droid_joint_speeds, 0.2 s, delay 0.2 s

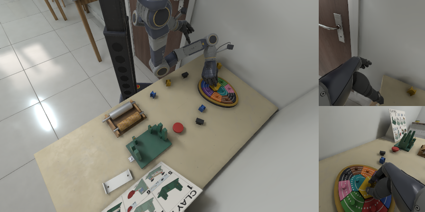R joints -30 11 8 92 -51 -108 135, 444 -237 855, 49 -23 -84, -43 -90 0, 5, tips 15 28 125, 16 53 126, 6 43 71, -10 41 63, -21 39 56. L joints 2 -16 -71 120 -76 -104 131, 310 61 947, 70 -19 -69, -26 -96 0, 96, tips 15 12 123, 21 -106 124, 4 -106 125, -13 -107 122, -28 -104 102. Torso joints 610. Base. Camera 82 -778 1522, 5 50 -87, 100 0 5

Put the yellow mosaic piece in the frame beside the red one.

[0.00, 0.01, 0.00, -0.04, 0.01, 0.01, 0.03, 1.00, 0.000, 0.000, 0.000, 0.000, 0.000, 0.000, 0.000, 0.000, 0.000, 0.000, 0.000, 0.000, 0.000, 0.000, 0.000, 0.00, 0.00, 0.00, 0.00, 0.00, 0.00, 0.00, 0.00, 0.000, 0.000, 0.000, 0.000, 0.000, 0.000, 0.000, 0.000, 0.000, 0.000, 0.000, 0.000, 0.000, 0.000, 0.000, 0.000, 0.000, 0.000, 0.00]
